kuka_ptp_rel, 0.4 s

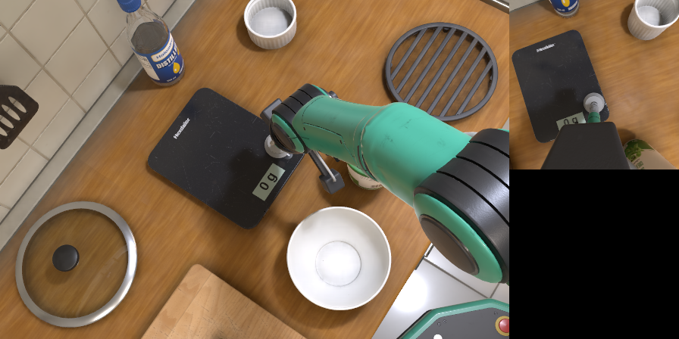R joints 60 69 8 65 1 19 -1, 366 -537 14, 16 -27 -95, -87 -49 -1, 40. Torso joints 913. Camera 353 -177 965, 6 -32 -95, -98 18 -12

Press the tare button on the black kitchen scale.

PTP_REL {A1 -0.09, A2 -8.80, A3 0.87, A4 6.83, A5 -0.59, A6 1.26, A7 1.13}
